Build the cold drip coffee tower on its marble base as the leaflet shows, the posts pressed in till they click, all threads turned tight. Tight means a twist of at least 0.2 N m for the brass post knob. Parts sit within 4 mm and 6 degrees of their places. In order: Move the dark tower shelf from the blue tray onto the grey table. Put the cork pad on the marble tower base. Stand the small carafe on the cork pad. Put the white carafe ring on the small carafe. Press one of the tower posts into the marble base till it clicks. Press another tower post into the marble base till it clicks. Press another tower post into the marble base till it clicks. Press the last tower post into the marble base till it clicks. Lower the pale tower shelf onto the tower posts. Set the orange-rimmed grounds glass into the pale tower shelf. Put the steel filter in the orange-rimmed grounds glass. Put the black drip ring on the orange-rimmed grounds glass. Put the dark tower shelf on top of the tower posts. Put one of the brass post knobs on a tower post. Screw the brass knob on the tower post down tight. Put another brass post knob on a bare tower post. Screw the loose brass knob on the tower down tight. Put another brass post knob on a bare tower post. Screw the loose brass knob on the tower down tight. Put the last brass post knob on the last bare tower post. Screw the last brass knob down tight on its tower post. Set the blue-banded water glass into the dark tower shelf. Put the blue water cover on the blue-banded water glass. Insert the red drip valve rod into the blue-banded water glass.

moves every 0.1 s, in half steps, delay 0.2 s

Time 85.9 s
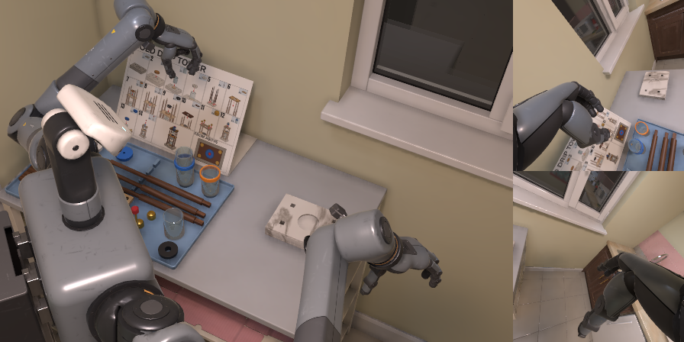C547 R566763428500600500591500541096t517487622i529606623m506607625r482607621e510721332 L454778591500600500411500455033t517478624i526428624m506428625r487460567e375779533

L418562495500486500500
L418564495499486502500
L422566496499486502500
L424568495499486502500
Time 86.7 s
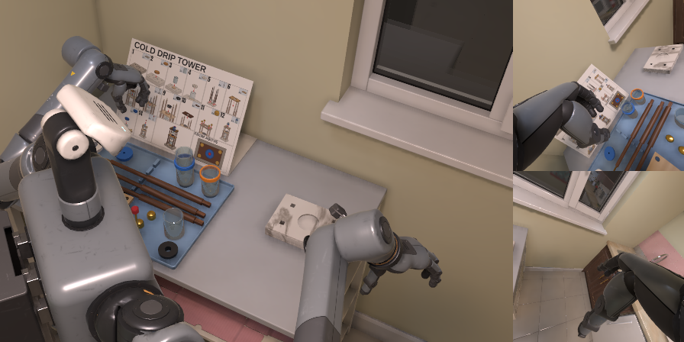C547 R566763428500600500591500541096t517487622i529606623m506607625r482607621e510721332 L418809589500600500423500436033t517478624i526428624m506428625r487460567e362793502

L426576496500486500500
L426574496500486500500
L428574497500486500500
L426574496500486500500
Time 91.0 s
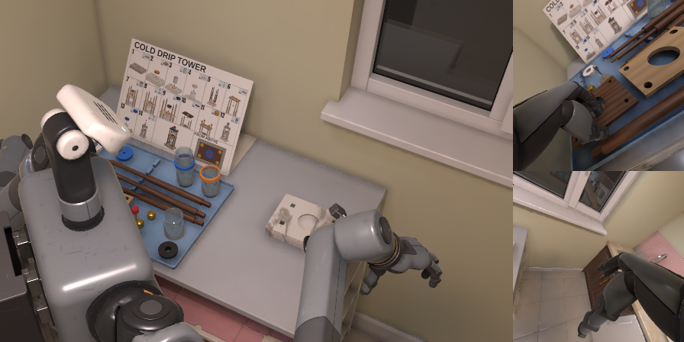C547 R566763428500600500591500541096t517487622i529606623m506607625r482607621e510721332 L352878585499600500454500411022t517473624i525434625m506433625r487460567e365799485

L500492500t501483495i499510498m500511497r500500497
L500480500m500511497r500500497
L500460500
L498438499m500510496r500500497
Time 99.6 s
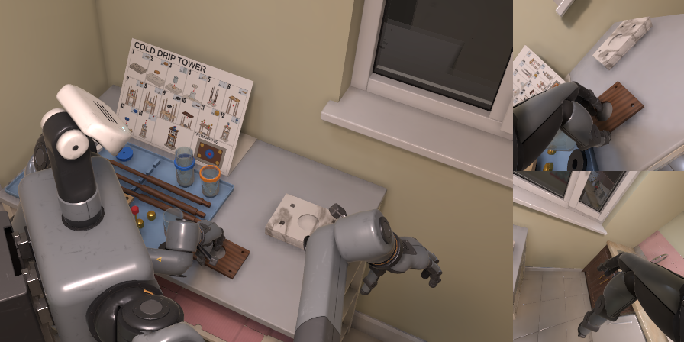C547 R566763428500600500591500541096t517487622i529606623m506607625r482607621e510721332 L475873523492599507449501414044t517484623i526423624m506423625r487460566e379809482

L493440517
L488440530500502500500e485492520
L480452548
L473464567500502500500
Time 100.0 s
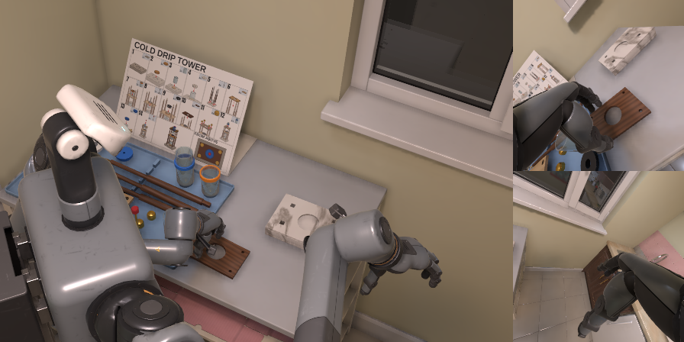C547 R566763428500600500591500541096t517487622i529606623m506607625r482607621e510721332 L474862526492599507448502414063t517493623i527414624m506414625r487460566e377808484

L468476578500504500500
L467484586500504500500
L466486590500504500500e478476543
L464486589e477474545
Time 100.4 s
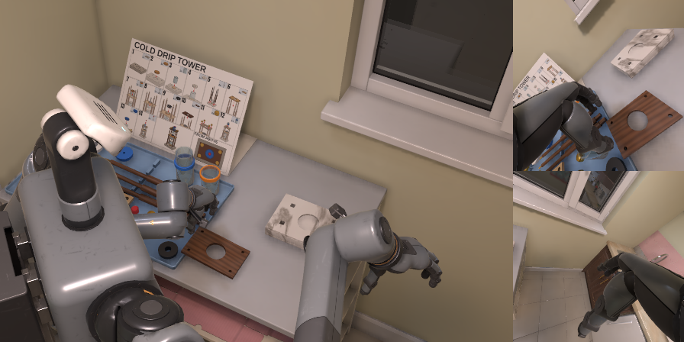C547 R566763428500600500591500541096t517487622i529606623m506607625r482607621e510721332 L468855541492599507446501416063t517493623i527414624m506413625r487460566e372804491

L464486589500502500500
L465488585498504499500
L469488576
L475490561500502500500
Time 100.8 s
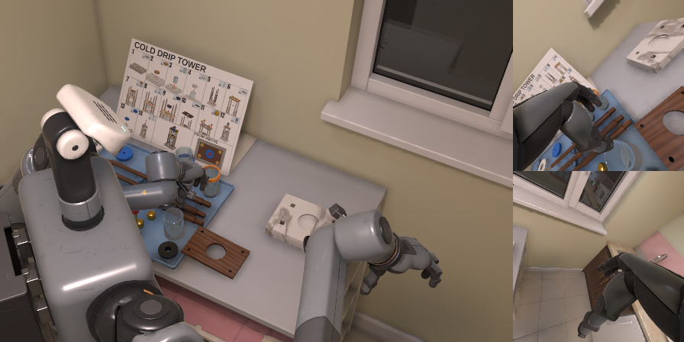C547 R566763428500600500591500541096t517487622i529606623m506607625r482607621e510721332 L459851562492600506444500417063t517493623i527414624m506413625r487460566e368799500

L483492541
L489494526
hold
L498498504
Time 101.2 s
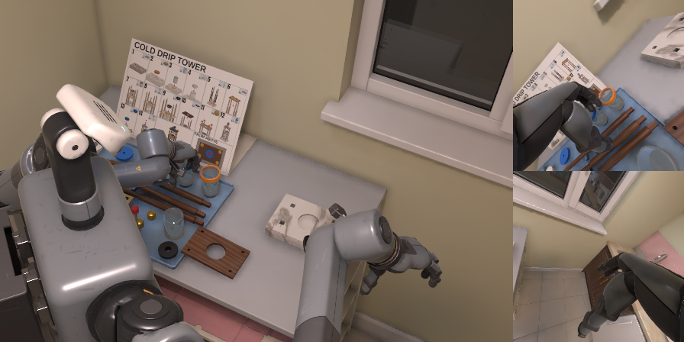C547 R566763428500600500591500541096t517487622i529606623m506607625r482607621e510721332 L455850572492600506443500418063t517493623i527414624m506413625r487460566e367796504

hold
L500500500
hold
Le511518479
Le527538455
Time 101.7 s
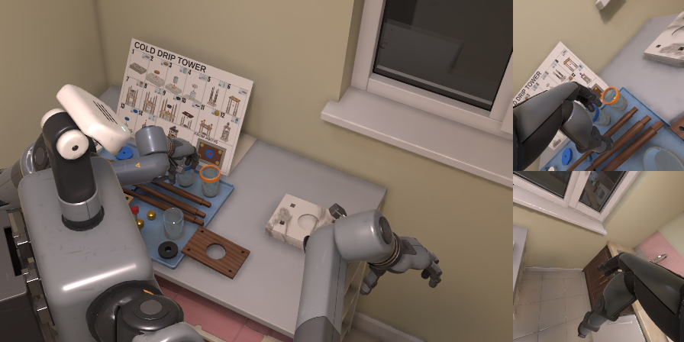C547 R566763428500600500591500541096t517487622i529606623m506607625r482607621e510721332 L455850573492600506443501418063t517493623i527414624m506413625r487460566e367796505

Le537546446
Le544544445
L500500500e548540446
Le552536448
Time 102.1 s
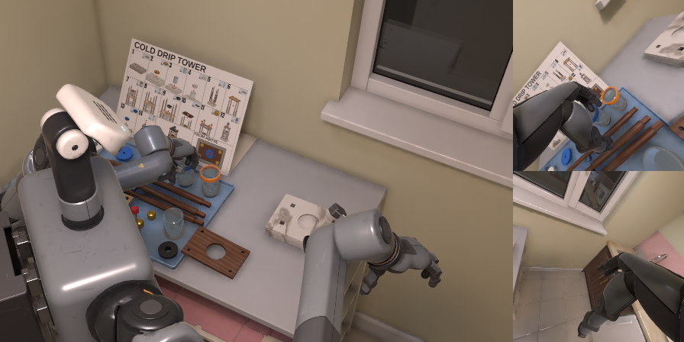C547 R566763428500600500591500541096t517487622i529606623m506607625r482607621e510721332 L455850573493600506443501418063t517493623i527414624m506413625r487460566e375805494

L498502499e555534449
Le546524461
hold
hold
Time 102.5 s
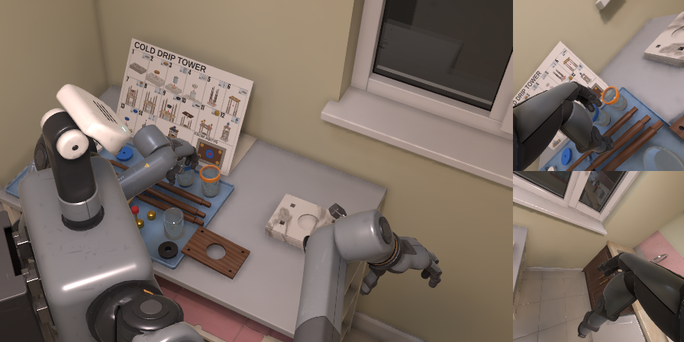C547 R566763428500600500591500541096t517487622i529606623m506607625r482607621e510721332 L455850573493600506443501418063t517493623i527414624m506413625r487460566e386812484

hold
L490498503500502500500
L479496504e472488506
L460494508501504498500
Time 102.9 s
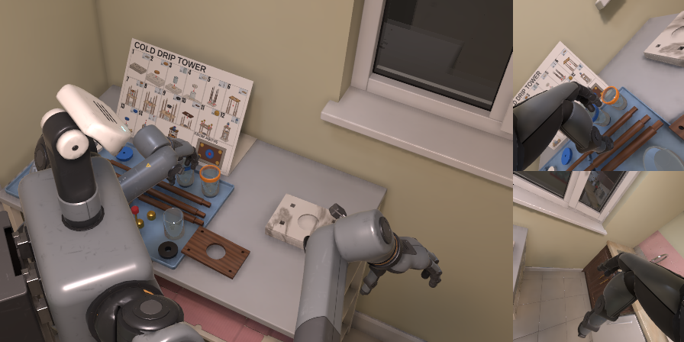C547 R566763428500600500591500541096t517487622i529606623m506607625r482607621e510721332 L454849573492600506442501418063t517493623i527414624m506413625r487460566e385812484

L440492510499506497500
L422488511498508499500
L410486513498508499500
L404486517498508499500
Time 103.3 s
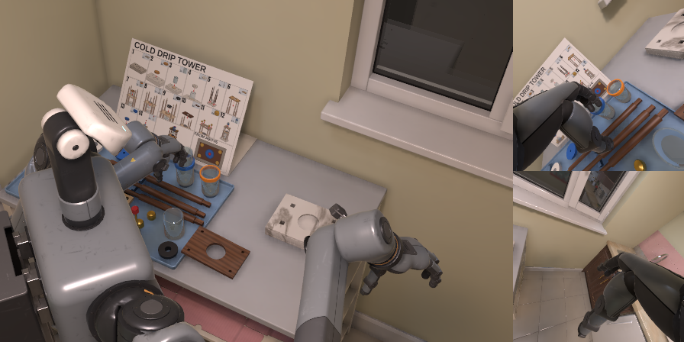C547 R566763428500600500591500541096t517487622i529606623m506607625r482607621e510721332 L442848575493600506439501421063t517493623i527414624m506413625r487460566e375807484

L403486516498508499500
L403486516498508499500
L403486516499510497500
L404486517499510497500
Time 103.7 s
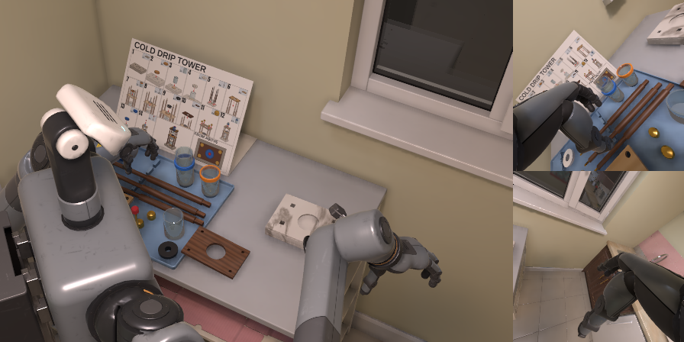C547 R566763428500600500591500541096t517487622i529606623m506607625r482607621e510721332 L421845579494600505434500425063t517493623i527414624m506413625r487460566e362797482

L405490515496508498500
L405498515496508498500
L410510515498510499500e483478500
L414524515498510499500e495494502
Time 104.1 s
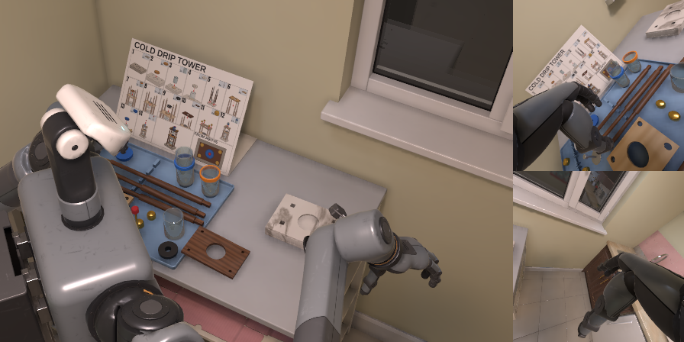C547 R566763428500600500591500541096t517487622i529606623m506607625r482607621e510721332 L397843583496600504429500430063t517493623i527414624m506413625r487460566e351786482

L419540514498508499500
L423552514498508499500
L424562512498508499500
L424564512499510497500
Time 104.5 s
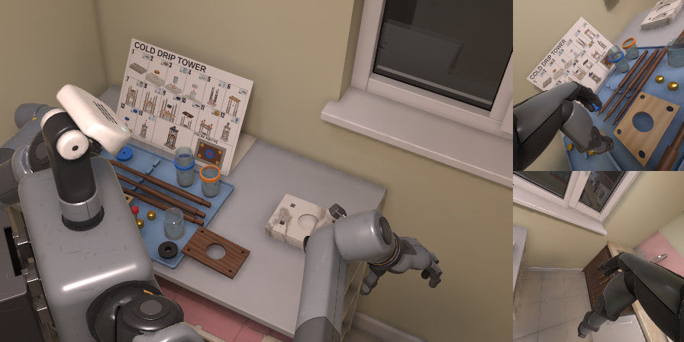C547 R566763428500600500591500541096t517487622i529606623m506607625r482607621e510721332 L382851585497600502424500434063t517493623i527414624m506413625r487460566e351784484

L426564513499510497500
L427564514498508499500
L428562512497508501500
L438554509499508502500
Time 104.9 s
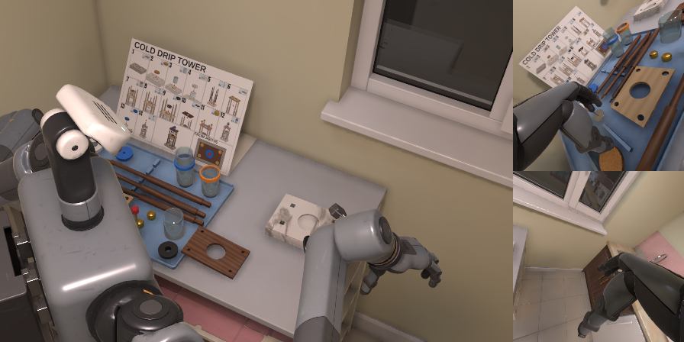C547 R566763428500600501591500541096t517487622i529606623m506607625r482607621e510721332 L363867588499600501420500440063t517493623i527414624m506413625r487460566e354787493

L447544509500506500500
L463532506500504500500
L477520504
L489508500499502502500
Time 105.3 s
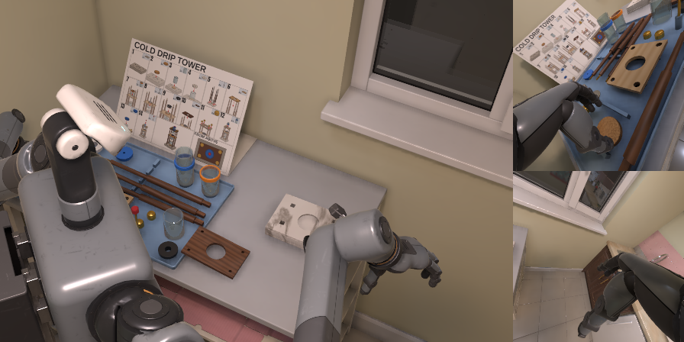C547 R566763428500600500591500541096t517487622i529606623m506607625r482607621e510721332 L354875590500600501417500444063t517493623i527414624m506413625r487460566e359788504

hold
hold
L500500500
hold
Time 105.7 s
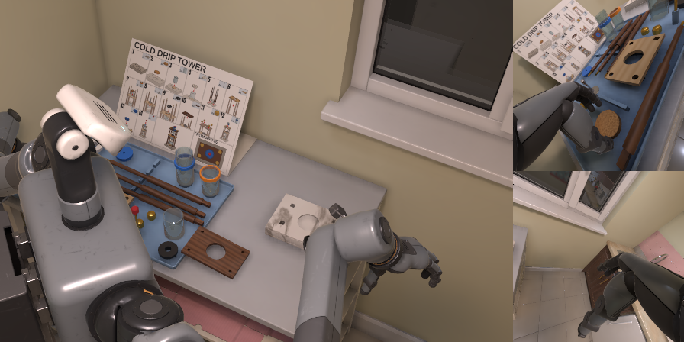C547 R566763428500600500591500541096t517487622i529606623m506607625r482607621e510721332 L352876590499600501417500445063t517493623i527414624m506413625r487460566e360788506

L500506500
L500510500500498500500
L500510500
L498510499
L498512499
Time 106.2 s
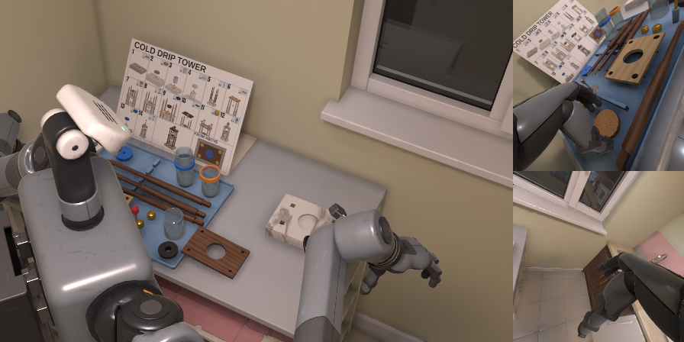C547 R566763428500600500591500541096t517487622i529606623m506607625r482607621e510721332 L352877590499600500417500444063t517493623i527414624m506413625r487460566e361789507

L498512499498498499500
L500510500
L500508500
L500508500
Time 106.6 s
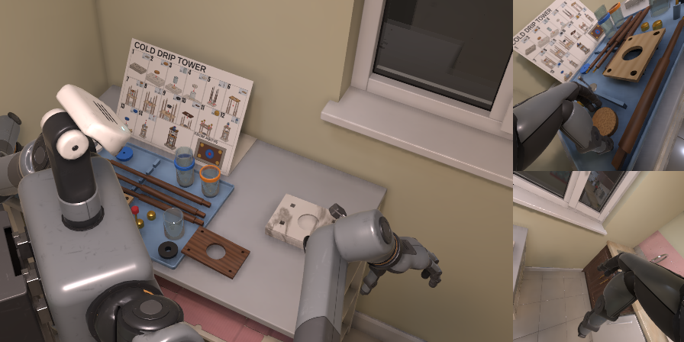C547 R566763428500600500591500541096t517487622i529606623m506607625r482607621e510721332 L352880590500600500418500443063t517493623i527414624m506413625r487460566e362790509

L500508500
L500506500
L500506500
L500506500
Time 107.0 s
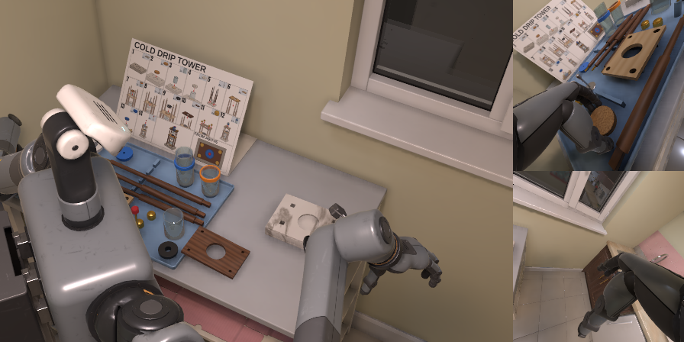C547 R566763428500600500591500541096t517487622i529606623m506607625r482607621e510721332 L352881590500600500418500443063t517493623i527414624m506413625r487460566e364790510

L500506500m500499500
L500500500
hold
hold
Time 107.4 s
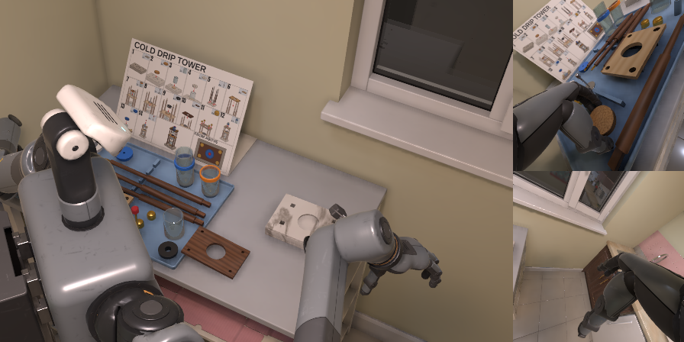C547 R566763428500600501591500541096t517487622i529606623m506607625r482607621e510721332 L352882590500600500418500443063t517494623i527414624m506413624r487460566e364790511

hold
hold
hold
L498496499501500503500
L498492499
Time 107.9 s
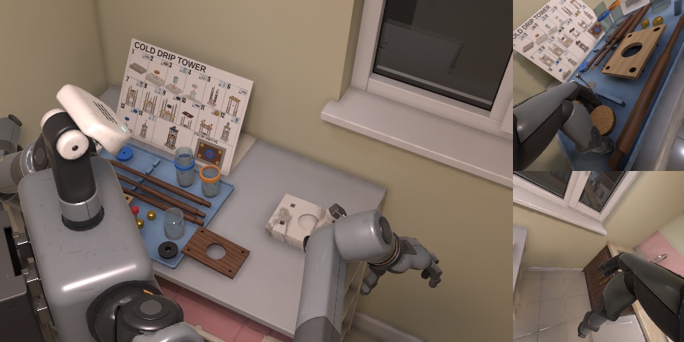C547 R566763428500600500591500541096t517487622i529606623m506607625r482607621e510721332 L352882590500600500418500443064t517494623i527414624m506413624r487460566e364790511

L499494497
hold
hold
hold
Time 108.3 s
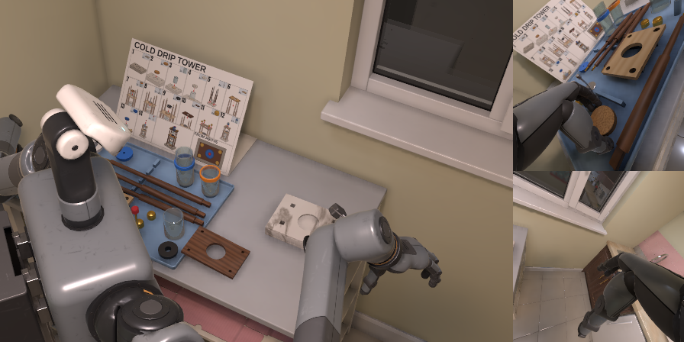C547 R566763428500600500591500541096t517487622i529606623m506607625r482607621e510721332 L352881590498600500418499443064t517494623i527414624m506413625r487460566e362790508

Lt500493500i499506500m500506500
Lt500488500i499512500m500511500
Lt500487500i499512500m500512500
Lt500499500i500501500m500501500
Lt501489499i500503500m500501499r500500499
Lt502478497i499508499m500506498r500500497
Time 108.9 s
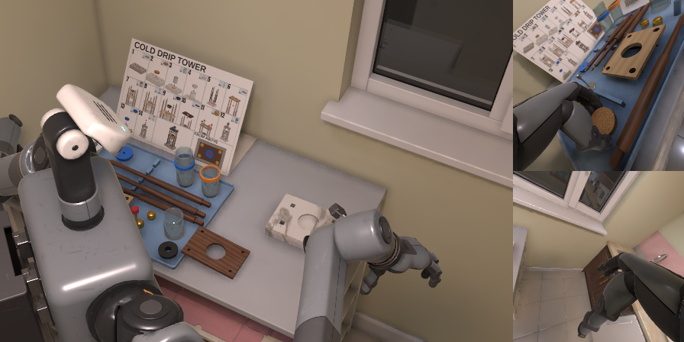C547 R566763428500600500591500541096t517487622i529606623m506607625r482607621e510721332 L352881590499600500418499443053t516490624i527420625m506420625r487460566e362790508

Lt503472495i499513498m500511497
Lr500500497
L500498500t503473495i499516498m500513497r500500497
L500494500r500500497
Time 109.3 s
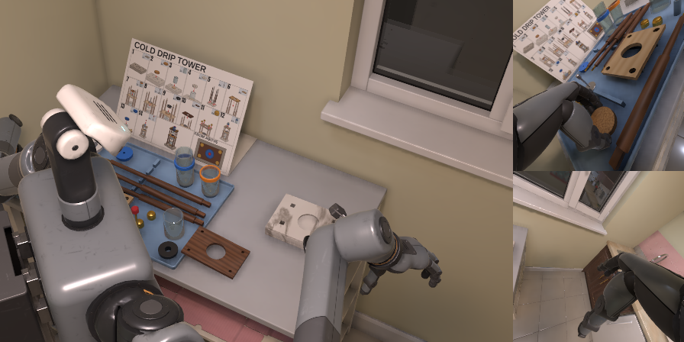C547 R566763428500600500591500541096t517487622i529606623m506607625r482607621e510721332 L352881590498600500418499443050t516487623i527419625m506420624r487460563e362790508

L500482500r500500497
L500466500500502500500t503472495r500500497
L510454497
L526448494
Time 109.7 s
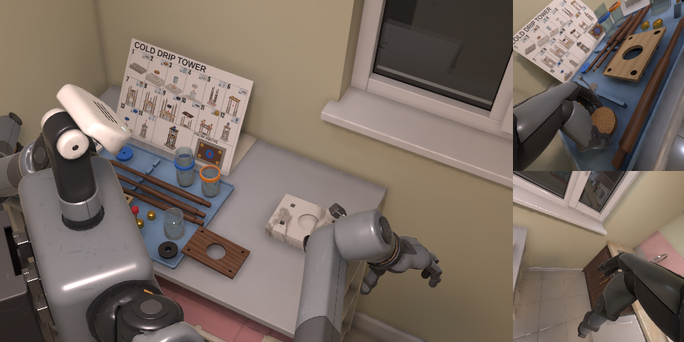C547 R566763428500600500591500541096t517487622i529606623m506607625r482607621e510721332 L352877590498600500417499444050t516487623i527420625m506420624r487460560e360789506

L549450490500502500500r500499498
L571460486500504500500
L585470483
L594478482498504499500r500498499
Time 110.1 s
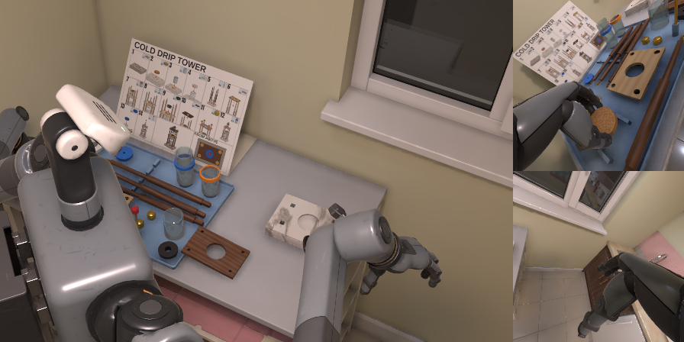C547 R566763428500600500591500541096t517487622i529606623m506607625r482607621e510721332 L364866587498600500416499445043t517482623i526422624m506423624r487459557e354787495

L600480483t501483495i499512498m500511498
L601482481501504498500t498516504i500495502m500497503r500501507
L580486485501504498500
L540492492i501491502r500501506
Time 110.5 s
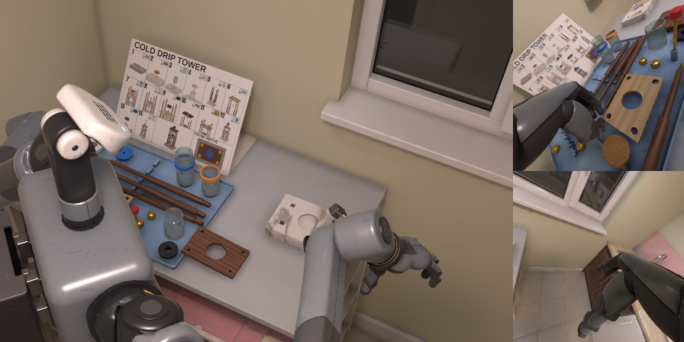C547 R566763428500600500591500541096t517487622i529606623m506607625r482607621e510721332 L384862584498600500415498447007t519460619i525437623m506435622r487458558e354787489

Lr500500505
hold
L500500500t500500501i500501500m500501500
L498500499502498501500t500505500i500496500m500495500
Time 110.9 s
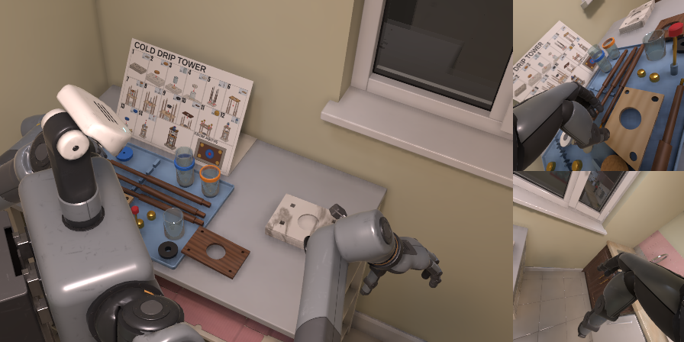C547 R566763428500600500591500541096t517487622i529606623m506607625r482607621e510721332 L389861583499600500415499448033t517478623i526428625m506428625r487460566e354788489

L494500500503494503500t500510500i501490500m500489500
L486502498506490507500t500516500i501485500m500484500
L478504495509484510500t500514500i501487500m500487500
L472510495513478512500
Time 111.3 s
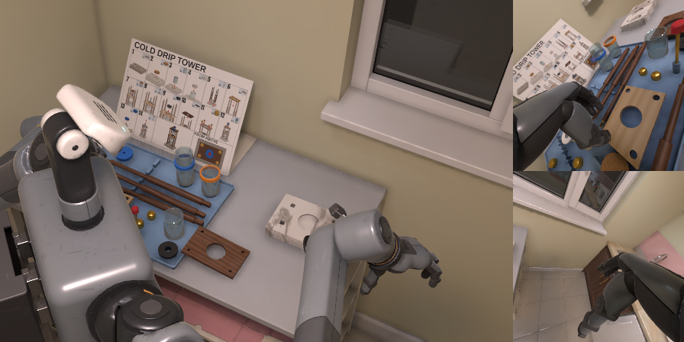C547 R566763428500600500591500541096t517487622i529606623m506607625r482607621e510721332 L386861583495600503418498443056t517489624i527417625m506416625r487460567e354788486

L467516495514472514500
L467520495515470515500
L469524496517472516500
L471528497517472518500
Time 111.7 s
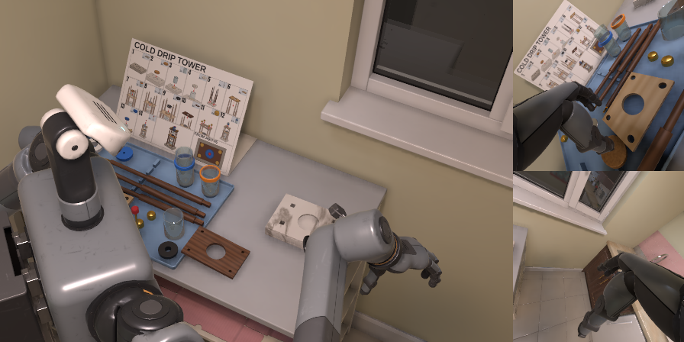C547 R566763428500600500591500541096t517487622i529606623m506607625r482607621e510721332 L380864582485598510430497429067t517496624i527412625m506411625r487460567e356791477

L471530497517472518500
L476528496515474515500
L480524496514478514500
L486518498509484510500
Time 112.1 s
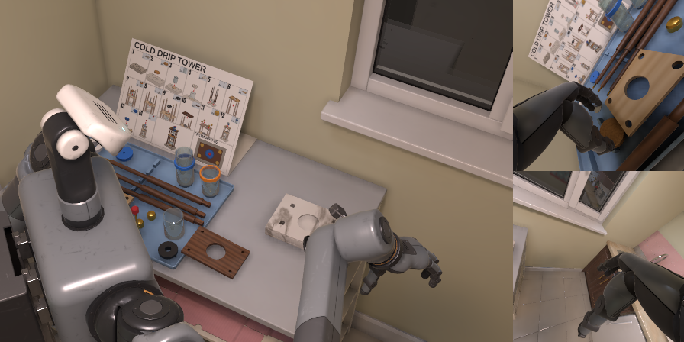C547 R566763428500600500591500541096t517487622i529606623m506607625r482607621e510721332 L373871582470594518447499415068t517496624i527412625m506411625r487460567e367800469

L492514499506488507500
hold
L498504499501498503500
hold
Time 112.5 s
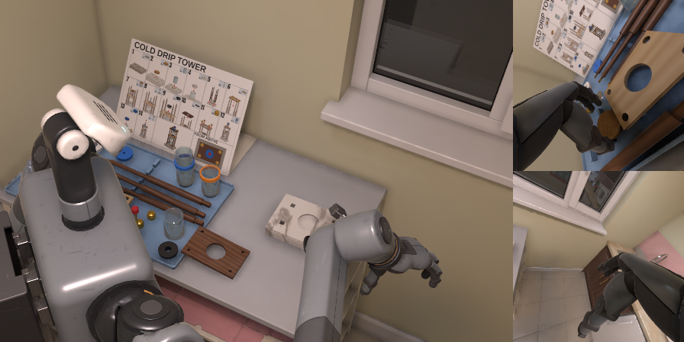C547 R566763428500600500591500541096t517487622i529606623m506607625r482607621e510721332 L371873582465592519453501412068t517496624i527412625m506411625r487460567e375805466

hold
hold
L502502501
L502508501
L500512500500502500500
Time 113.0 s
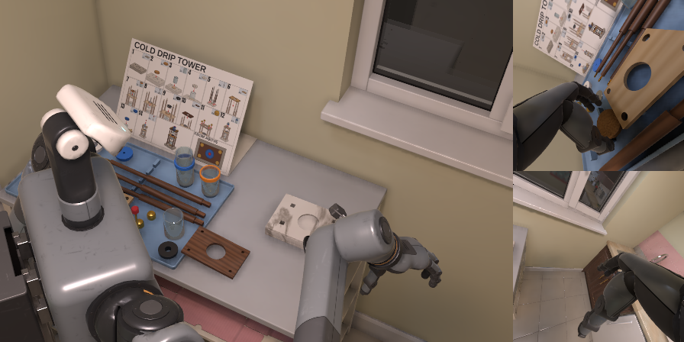C547 R566763428500600500591500541096t517487622i529606623m506607625r482607621e510721332 L371873581464591519454500411068t517496624i527412625m506411625r487460567e375805466

L498510499
L497510501
L497510503
L495510502
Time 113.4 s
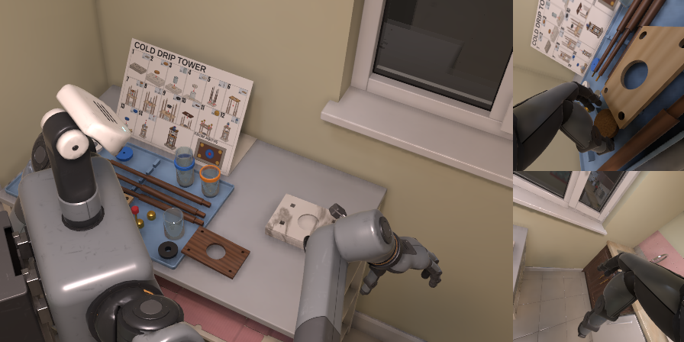C547 R566763428500600500591500541096t517487622i529606623m506607625r482607621e510721332 L371875581464591520453500412068t517496624i527412625m506411625r487460567e375805467

L495510502
L497510503
L497510503
L497506501
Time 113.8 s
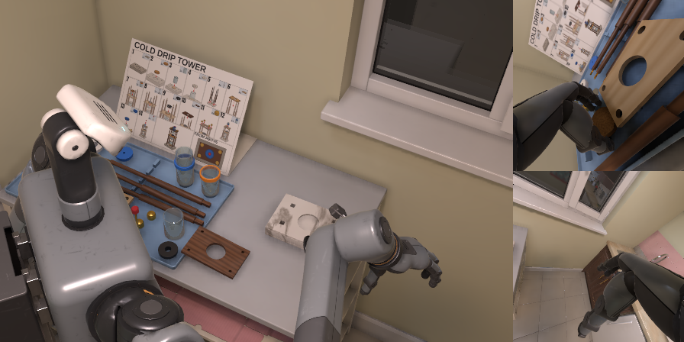C547 R566763428500600500591500541096t517487622i529606623m506607625r482607621e510721332 L370878582464591520453500412068t517496624i527412625m506411625r487460567e375806468

hold
hold
Lt500495500i500504500m500505500
Lt500490500i499509500m500511500
Lt500489500i499511500m500512500
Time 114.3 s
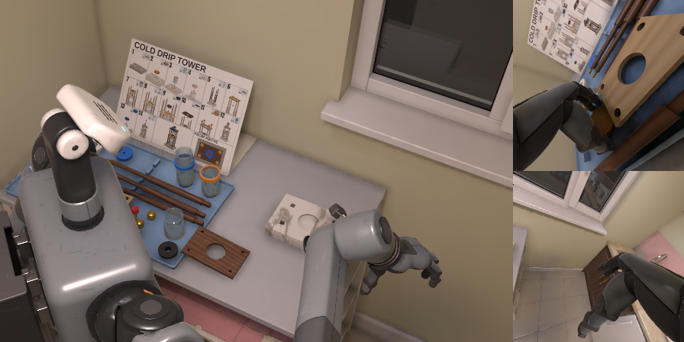C547 R566763428500600500591500541096t517487622i529606623m506607625r482607621e510721332 L370879582464591520453500412066t517495624i527412625m506412625r487460567e375806468

Lt500489500i499511500m500512500
Lt500498500i500501500m500501500
Lt501487499i500504499m500504498r500500498
Lt502476497i499508499m500508497r500500497
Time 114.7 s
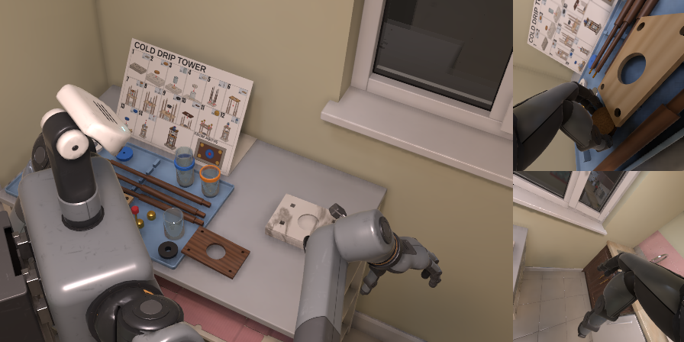C547 R566763428500600500591500541096t517487622i529606623m506607625r482607621e510721332 L370878582464591520453500412053t516490624i527420625m506421625r487460567e375806468

Lt502473495i499512498m500512496
Lt502472495i499515498m500514497r500500497
Lr500500497
L500494500
L500484500r500500497
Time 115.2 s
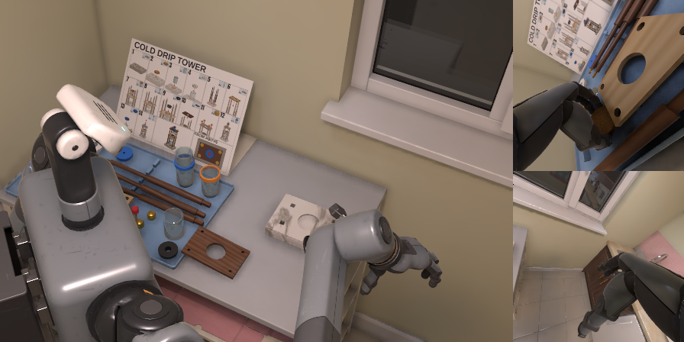C547 R566763428500600500591500541096t517487622i529606623m506607625r482607621e510721332 L370879582464591520453500412051t516487624i527419625m506421624r487459563e375806468

L500472500
L500458500
L500458500r500499497
L500476500
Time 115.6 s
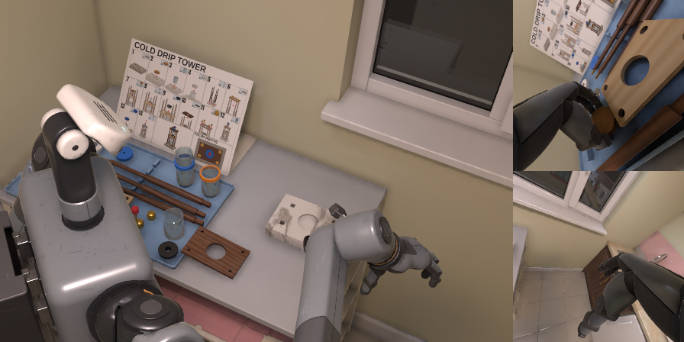C547 R566763428500600500591500541096t517487622i529606623m506607625r482607621e510721332 L370874582464591520453500412050t516487624i527419625m506421624r487459560e373804467

hold
hold
Lt503473495r500499499
hold
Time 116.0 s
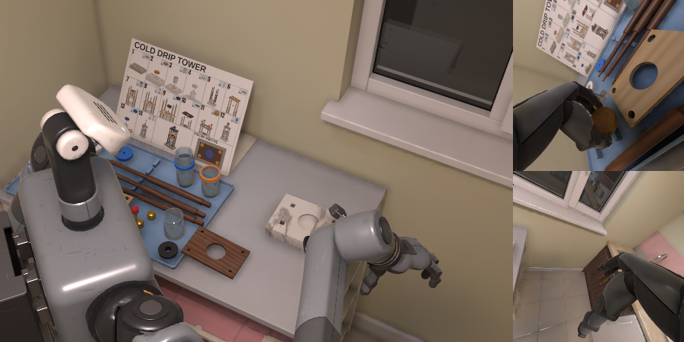C547 R566763428500600500591500541096t517487622i529606623m506607625r482607621e510721332 L370870582464591520453500412050t516487624i527419625m506421624r487458557e372804466

L500496500
L503488499
L510476497498502499500
L523468496497504497500
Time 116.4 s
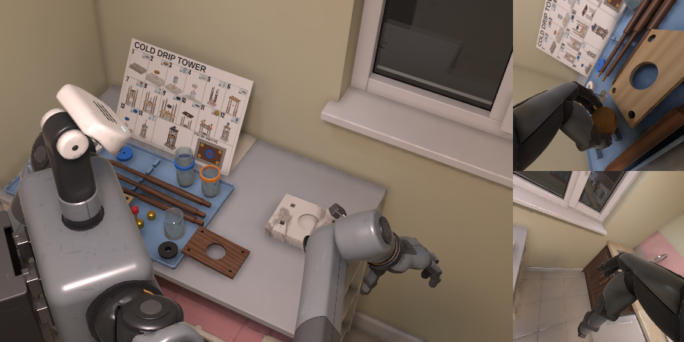C547 R566763428500600500591500541096t517487622i529606623m506607625r482607621e510721332 L370869582464591520453500412050t516487624i527419625m506421624r486458556e372803466

L543466494497508497500
L568468491497510497500e486490497
L587472488495510496500e472480506
L597476485495512496500e461474516
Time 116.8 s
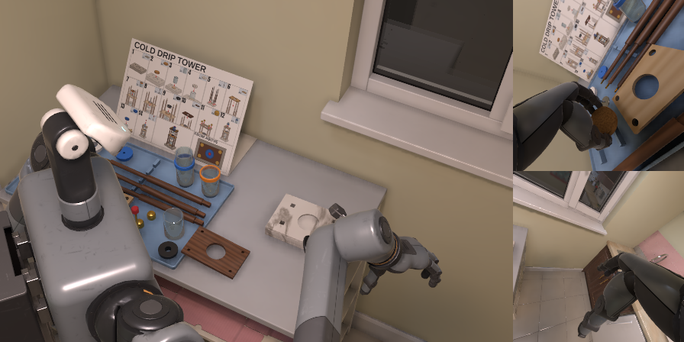C547 R566763428500600500591500541096t517487622i529606623m506607625r482607621e510721332 L379862581467592520448500414050t516487624i527419625m506421624r486457556e370802465

L602482483493512495500e460474529
L604486484494512493500e464478539
L606486485494514493500e485492537
L604486482493514495500e507512531
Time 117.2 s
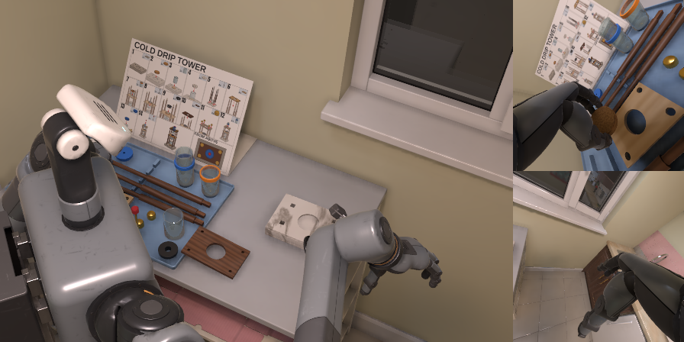C547 R566763428500600500591500541096t517487622i529606623m506607625r482607621e510721332 L399858578471594518442498419050t516487624i527419625m506421624r486457556e362797471

L606484483494512493500e520522530
L604484484494512493500e527524530
L603482486493512495500
L604484484493512495500
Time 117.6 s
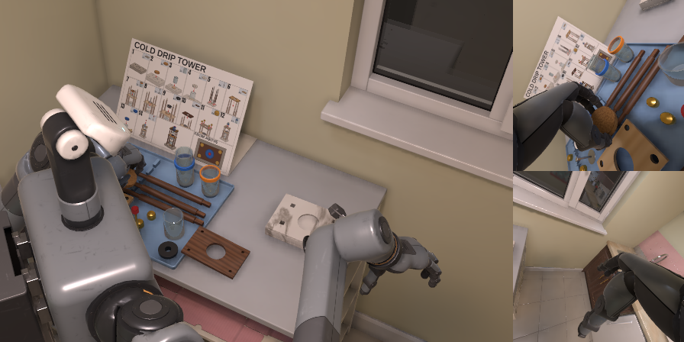C547 R566763428500600500591500541096t517487622i529606623m506607625r482607621e510721332 L422855574477596517434497425050t516487624i527419625m506421624r486457556e366800477

L604484484494514493500
L606484485494514493500
L606484485495512496500
L604486482495512496500
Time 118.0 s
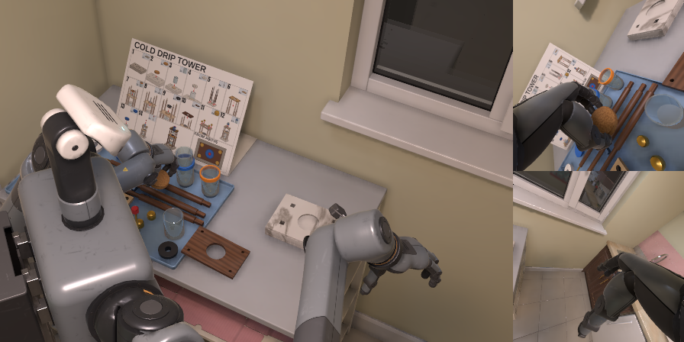C547 R566763428500600500591500541096t517487622i529606623m506607625r482607621e510721332 L445851570482597514427497432050t516487624i527419625m506421624r486457556e374806486

L602488483494512493500
L604494484494512493500
L604506484493514495500
L604516484494514493500
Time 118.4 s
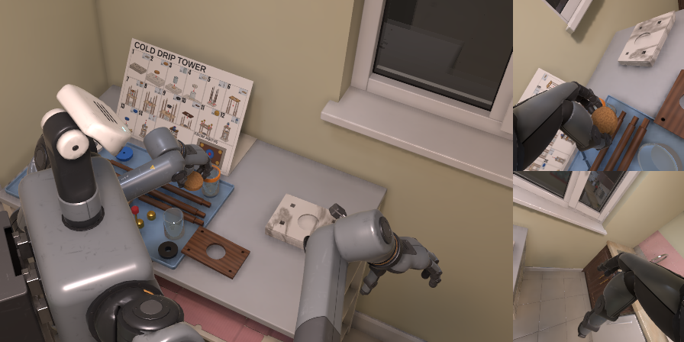C547 R566763428500600500591500541096t517487622i529606623m506607625r482607621e510721332 L468849567487598512421497439050t516487624i527419625m506421624r486457556e387811494

L602524483494512493500
L602528483496512494500
L602530483496514494500
L602532483494514493500
